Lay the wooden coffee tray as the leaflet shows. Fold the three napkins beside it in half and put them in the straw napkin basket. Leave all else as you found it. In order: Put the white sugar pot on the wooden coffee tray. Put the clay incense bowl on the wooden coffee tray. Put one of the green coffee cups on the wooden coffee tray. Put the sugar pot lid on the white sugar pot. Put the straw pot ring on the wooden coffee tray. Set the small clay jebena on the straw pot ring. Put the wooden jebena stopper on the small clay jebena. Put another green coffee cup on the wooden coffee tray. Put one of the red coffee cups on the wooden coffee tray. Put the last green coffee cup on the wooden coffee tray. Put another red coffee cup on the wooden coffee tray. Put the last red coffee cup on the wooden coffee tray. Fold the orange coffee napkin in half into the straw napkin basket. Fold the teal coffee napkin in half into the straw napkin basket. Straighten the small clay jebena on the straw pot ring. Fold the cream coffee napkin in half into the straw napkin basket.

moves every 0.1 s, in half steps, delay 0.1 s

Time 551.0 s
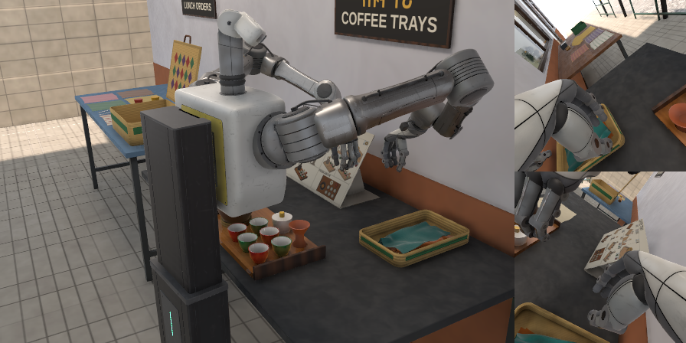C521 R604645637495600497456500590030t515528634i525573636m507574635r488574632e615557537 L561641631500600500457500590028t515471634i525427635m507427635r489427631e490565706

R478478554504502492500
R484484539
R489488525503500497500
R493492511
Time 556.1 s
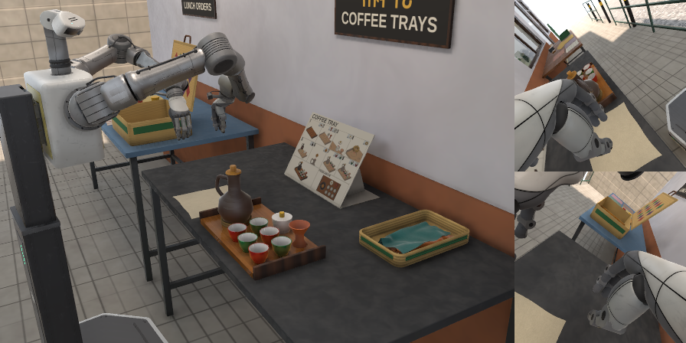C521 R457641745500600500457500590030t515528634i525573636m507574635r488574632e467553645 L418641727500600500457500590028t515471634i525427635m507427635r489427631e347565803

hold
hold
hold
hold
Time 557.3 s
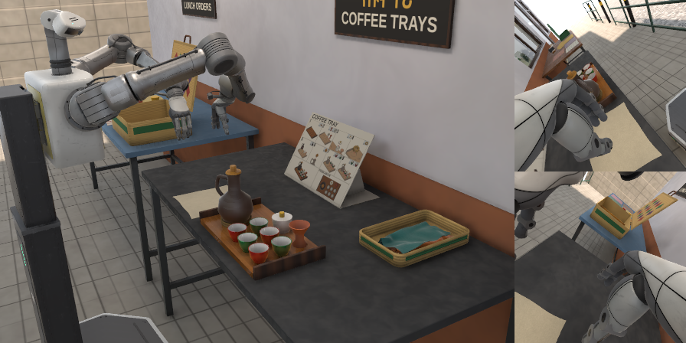C521 R457641745500600500457500590096t509495634i526607636m507607636r489542589e467553645 L418641727500600500457500590028t515471634i525427635m507427635r489427631e347565803

Rr501500491
Rr500501495
R501498491500502500500t501505501i500498500m500497500r500501496
R508496478499504504500t501509501i500494500m500493500
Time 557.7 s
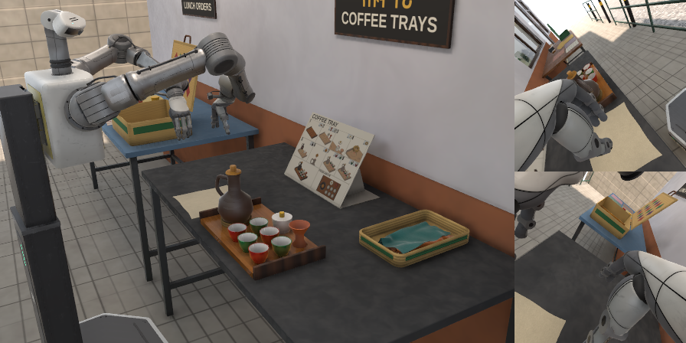C521 R457641745500600500457500590104t509490633i526612635m507612635r489543573e467553645 L418641727500600500457500590028t515471634i525427635m507427635r489427631e347565803

R516492461498506507500t501507500i500491500m500490500
R525490441497510509500t501504500i500495500m500490500
R532490426498514513500t501504500i500495500m500495500
R538488418497516516500t500503500i500498500m500499500
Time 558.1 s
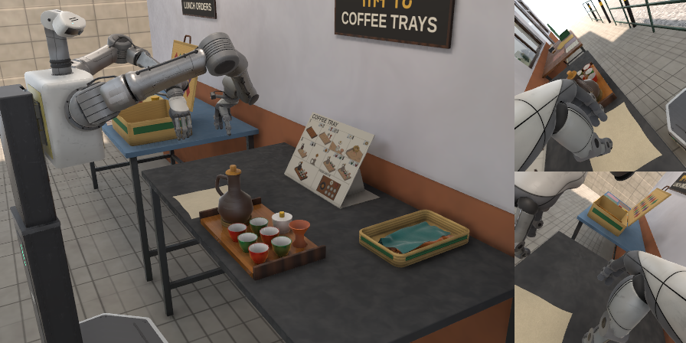C521 R461640736495600498463499593087t510499634i526603635m507601635r489544571e469553638 L418641727500600500457500590028t515471634i525427635m507427635r489427631e347565803

R540488413495518516500t500508501i500495501m500498500r500500499
R542486410495518516500t500502500i500498500r500499500
R540488411495516516500t500504500i500497500m500497500r500500499
R542488412495516516500t500498499i500501499m500499500r500500501
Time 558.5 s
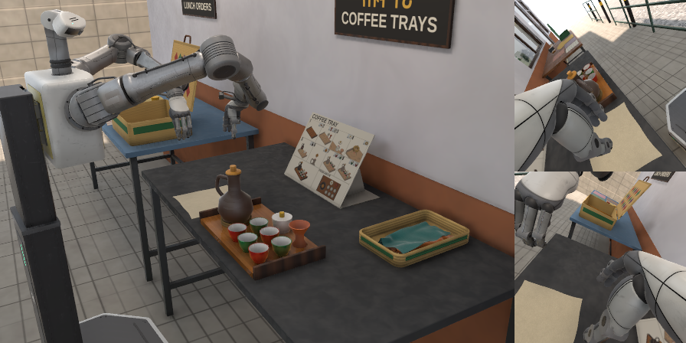C521 R469637718483598498475498597079t511504634i525599636m507599635r489543571e471553620 L418641727500600500457500590028t515471634i525427635m507427635r489427631e347565803

R540490411495516516500i500501500
R540488411495516516500t500498500i500501500m500501500
R538488411495518516500
R536492412497518516500
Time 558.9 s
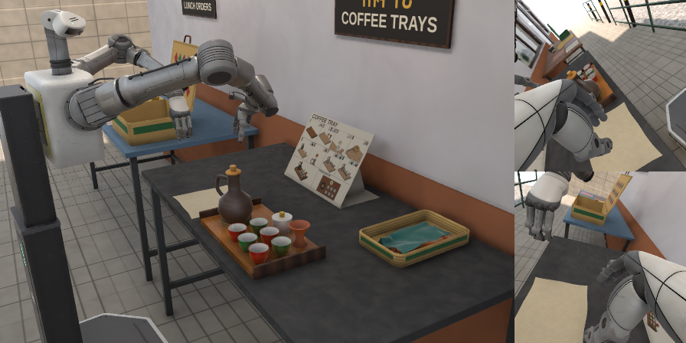C521 R478635699471596498487498599080t511503634i526600635m507599635r489543572e470554603 L418641727500600500457500590028t515471634i525427635m507427635r489427631e347565803

R533498409498518518500
R530504406498518518500
R525506405499518517500
R523510404500518519500
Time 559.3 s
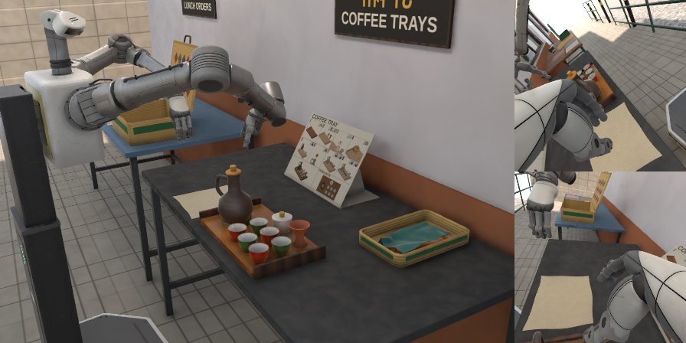C521 R484635680459591501501499600080t511503634i526600635m507599635r489543572e467556588 L418641727500600500457500590028t515471634i525427635m507427635r489427631e347565803

R521512406500518519500
R519516405500518519500
R512522416499516517500
R499532439500512513500
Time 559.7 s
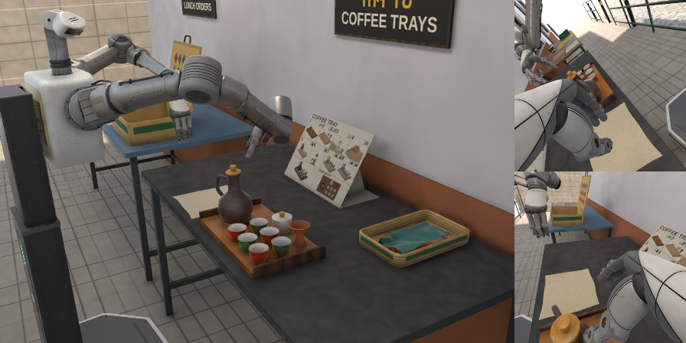C521 R489638660447585509515499599080t511503634i526600635m507599635r489543572e462560574 L418641727500600500457500590028t515471634i525427635m507427635r489427631e347565803

R489536466500506506500
R482532489499502503500
R484522501
hold
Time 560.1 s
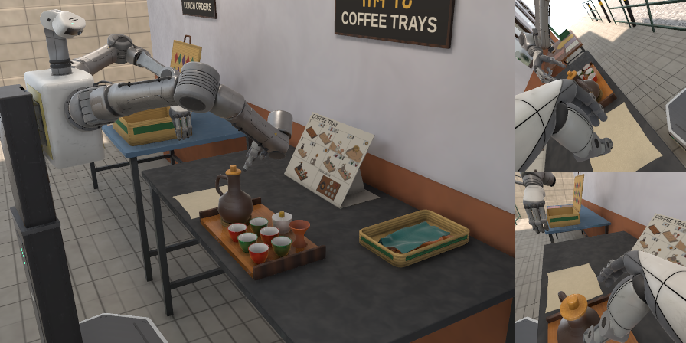C521 R487645653444582511519500598080t511503634i526600635m507599635r489543572e460563569 L418641727500600500457500590028t515471634i525427635m507427635r489427631e347565803

R494500502500500500500
hold
hold
hold
hold
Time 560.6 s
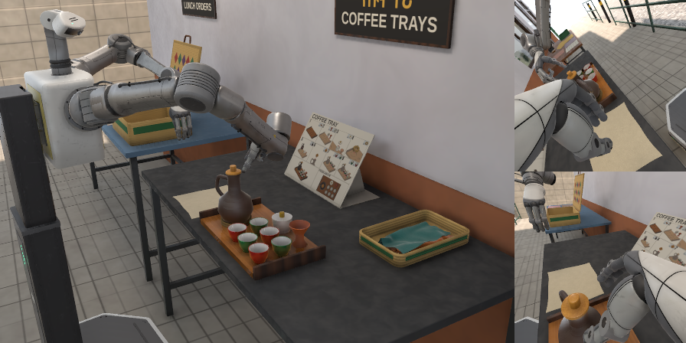C521 R486646654444582511519500598080t511503634i526600635m507599635r489543572e460564569 L418641727500600500457500590028t515471634i525427635m507427635r489427631e347565803

R497496503
R495496504
hold
R496498501
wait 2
R496500501
R492504503
